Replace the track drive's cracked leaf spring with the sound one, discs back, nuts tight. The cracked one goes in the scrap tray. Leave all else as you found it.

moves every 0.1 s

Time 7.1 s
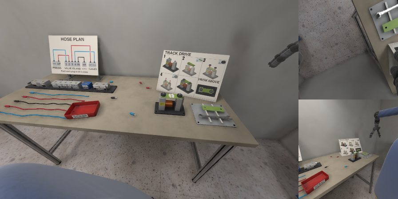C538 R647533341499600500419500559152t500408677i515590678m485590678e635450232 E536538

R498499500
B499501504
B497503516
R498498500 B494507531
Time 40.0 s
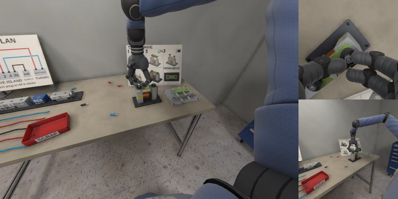C540 R485577374500600500407500537002t500486659i515514660m485507658e590469352 E486540

R496499499500450500500e495491494
R496499498501451500500e495492495
R496499498501451500500e495494496
R496499497500450500500e495493495
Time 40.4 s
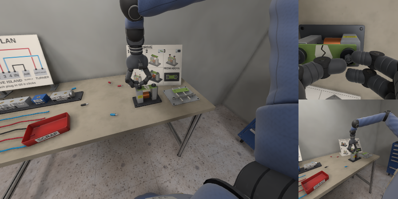C540 R484578375500600500406500466002t500486659i515514660m485507658e588465350 E486540

R496499496500449500500e495493495
R497499496500448500500e496492495
R498499495501448500500e497492494
R498499495501449500500e497492493
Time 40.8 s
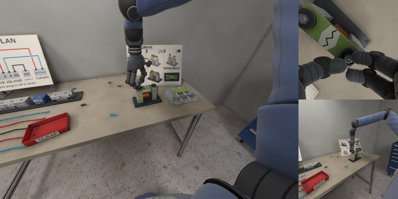C540 R483578374500600499454499411002t500486659i515514661m485507658e586461347 E486540

R499499495500449500500e497492493
R500499495500448500500e498492493
R500499495500448500500e499492493
R501499495500449500500e499492492
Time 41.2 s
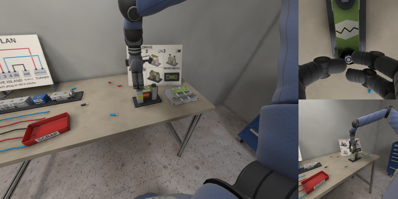C540 R483577372500600499528499404002t500486659i515514661m485507658e584456343 E486540

R502499496500450500500e499493492
R502499496501450500500e500493492
R503499497501450500500e500492492
R503499497500451500500
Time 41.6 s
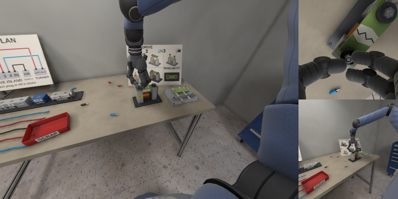C540 R484577371500600500585500447002t500486659i515514661m485507658e584452339 E486540

R503499498500451500500e499492492
R504499499500451500500
R504499499501451500500
R503499500500451500500e497492491
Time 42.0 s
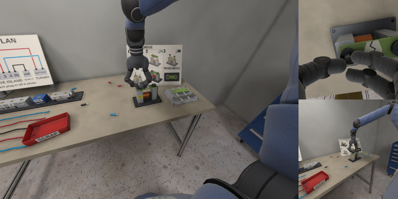C540 R485577371500600499599500516002t500486659i515514661m485507658e583449335 E486540

R503499501500451500500
R503499501500451500500
R502499502501451500500e495492491
R502499502501451500500t500505497
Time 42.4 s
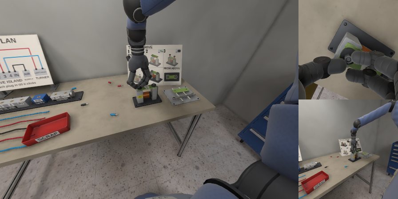C540 R486577372500600499563501577002t500486659i515514660m485507658e581445331 E486540

R501499502501463500500t500502499i500497499
R501499501500481500500t500499500i500501500e501503504
R500499500500494500500t500498500i500502500m500502500
Rt500497500i500504500m500504500
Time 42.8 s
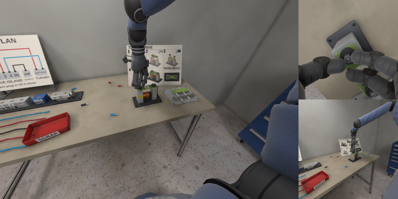C540 R487577372500600499532501595004t500484659i515514660m485507658e581444330 E486540

Rt500496500m500504500
Rm500503500
Rt500499500m500505501e501504504
R499499498500514499500m500505502e510517517
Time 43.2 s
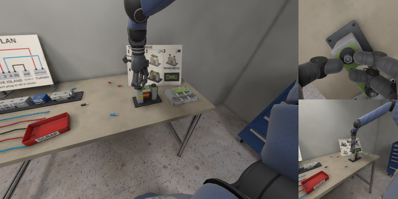C540 R486577372500600499533501595011t500481659i515517661m485512658e581444331 E486540

R498499497500534500500i500499500
R498500497500546500500
R497499496500550500500t500501500
R496498496500550500500m500501500
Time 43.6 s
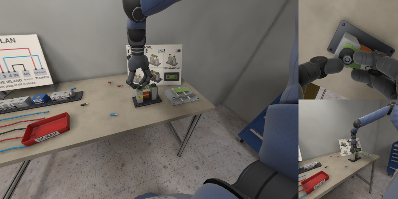C540 R486577371500600500580501561012t500481659i515516661m485516660e585451337 E486540

R496498497500549500500e502509510
R496499498500549500500e500508509
R496499498500550500500e500509510
R496500499500550500500e501511511
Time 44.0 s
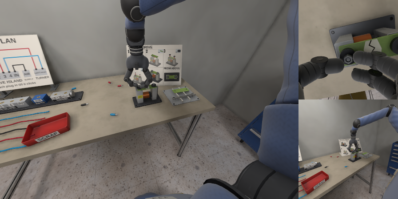C540 R485577371500600500600500493012t500482659i515516660m485516660e586455341 E486540

R496499499500549500500e501511511
R496499500500549500500e501511510
R497499500500549500500e501511510
R497499501500549500500
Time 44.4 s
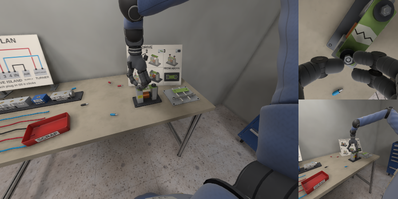C540 R483577371500600500570500429012t500482659i515516660m485516660e586459345 E486540

R497498501500549500500e502511509
R498499502499549500500
R499499502500547500500e501508507
R499499502500546500500e499501502
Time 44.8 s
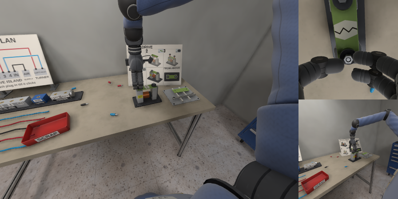C540 R483577373500600500507500400012t500482659i515516660m485516660e587463348 E486540

R499499501500548500500
R500499501500550500500e502507506
R501499502500551500500
R501499502500551500500e504510507
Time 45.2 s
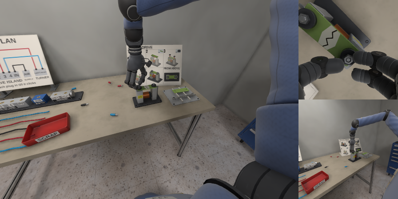C540 R483577374500600500439500420012t500482659i515516660m485516660e587465350 E486540

R502499501500551500500
R502499500500551500500e505510507
R502499500500550500500
R502499499500549500500e505509506
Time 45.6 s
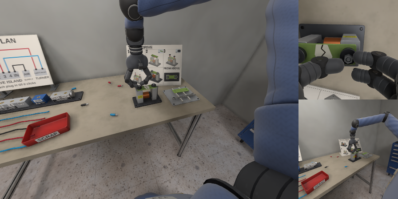C540 R484577375500600500402500482012t500482659i515516660m485516660e589468352 E486540

R502499499500549500500
R502498498500549500500e505510505
R503499498499549500500
R502499497500548500500t500504499i500496499m500497500e505508504
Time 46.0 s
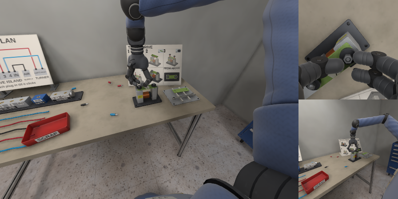C540 R485577374500600499414500551012t500482659i515516660m485516660e591472354 E486540

R501499497500533500500t500505499i500494499m500496500e502501500
R500499497500516500500t500505500i500495500m500496501e500495497
Rt500499500i500500501m500495500
R499499499i500500499m500495500
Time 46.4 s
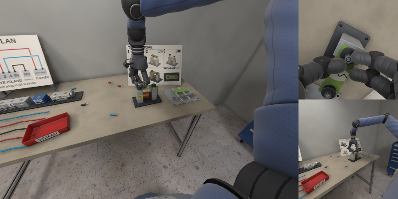C540 R486577374500600500435500576005t500485659i515514661m485512660e591471354 E486540

Ri500500499m500495500
Rt500503499i500497499m500500499
R499498499500498500500t500505498i500496499m500500499
R498498499500482500500
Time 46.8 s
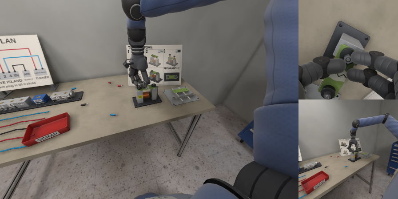C540 R486578374500600499434500575003t500485659i515513661m485509659e591471354 E486540

R497499500500464500500i500496498e497495496
R496499500500454500500t500504498i500495498
R496499500501451500500
R496499499501450500500t500505497m500499499e496493496
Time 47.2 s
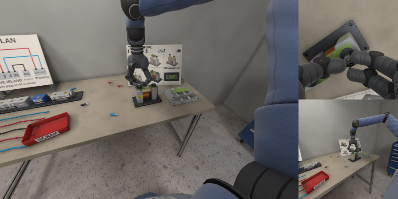C540 R485577375500600499403500524003t500485659i515513661m485509659e590468352 E486540

R496499499501450500500e495490494
R496499498500450500500i500494497e494491494
R496499498500449500500e495493495
R497499497500449500500e496493495
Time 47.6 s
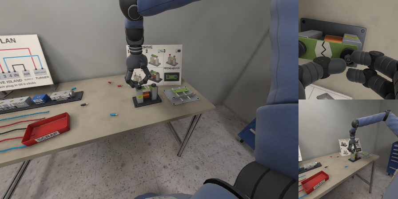C540 R484577374500600499412499453003t500485659i515513661m485508658e587464349 E486540

R497499496501449500500
R498499496501449500500e496492494
R498499496501449500500e496491493
R499499495500449500500e497492493
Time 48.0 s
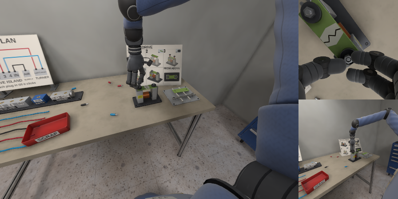C540 R483577373500600500467500405003t500485659i515513661m485508658e585460346 E486540

R499499495500449500500e498493493
R500499496500449500500e498492493
R501499496500450500500e499492493
R501499496500449500500e499492493
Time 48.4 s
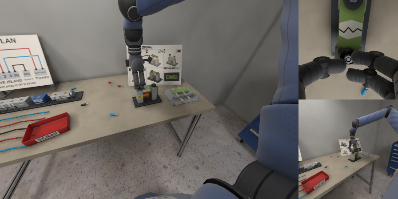C540 R483577372500600499540499408003t500485659i515513661m485508658e584456342 E486540

R502499496501449500500e500492492
R502499497501449500500e500492491
R503499497500449500500
R503499498500449500500e499492491
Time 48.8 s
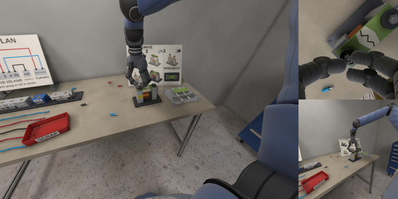C540 R484577371500600499592500460003t500485659i515513661m485508658e583452338 E486540

R503499499500450500500
R503499499500451500500
R503499500500452500500e498492491
R503499501501452500500
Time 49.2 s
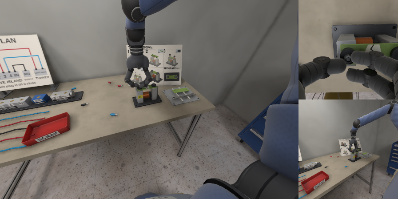C540 R485577371500600499595500530003t500485659i515513661m485508658e582448334 E486540

R502499501501451500500
R502499501500451500500e496492492
R501499502500452500500
R501499501500466500500
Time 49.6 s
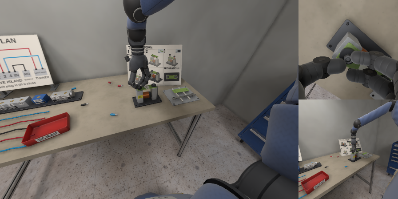C540 R486577372500600499552501585003t500485659i515513661m485508658e580444330 E486540

R500498500500483500500e503504504
R500495499e507507507
R500490499500499500500e508507506
R499484499e510508506
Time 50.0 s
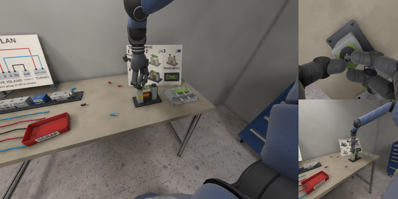C540 R487575372500600499539501592003t500485659i515513661m485508658e582445331 E486540

R499480499e511509508
R499485498e508507507
Re503504504
hold
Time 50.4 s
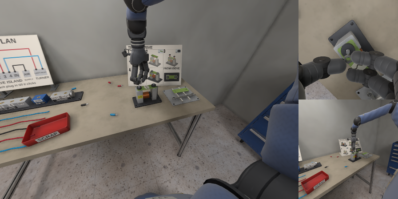C540 R487570372500600499539501592003t500485659i515513661m485508658e586448333 E486540

hold
R503498488501511500500e510507504
R508499476500523500500e523520514
R511499469500533500500e528525517
